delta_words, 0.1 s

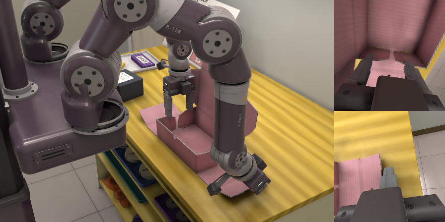R 240 690 782, 48 78 40, 53 10 -84, 0. L 37 655 1117, 0 100 0, -87 0 -50, 70. Base. Camera 737, 0 51 86, 100 1 0

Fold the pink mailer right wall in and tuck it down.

R right 0 tipaway 0 L left 1 down 4 tipaway 0 open 1 B500500500
